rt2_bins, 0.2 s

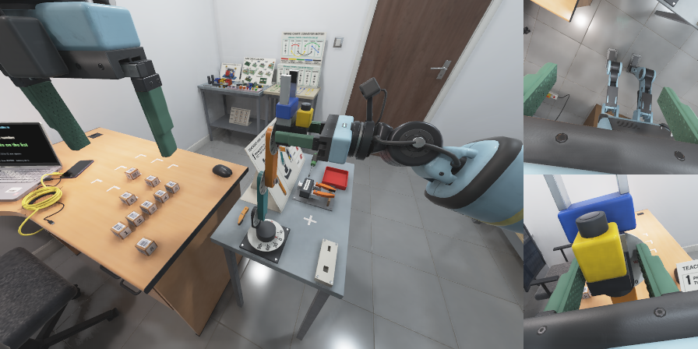R 561 6 422, 28 96 -5, 96 -28 -1, 54. L 380 206 480, 0 0 -100, 0 -100 0, 110. Base. Camera 205 11 586, 78 10 -62, 13 -99 0

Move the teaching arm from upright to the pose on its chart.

0 128 129 126 134 125 128 129 128 128 128 128 128 128 0 128 128 128
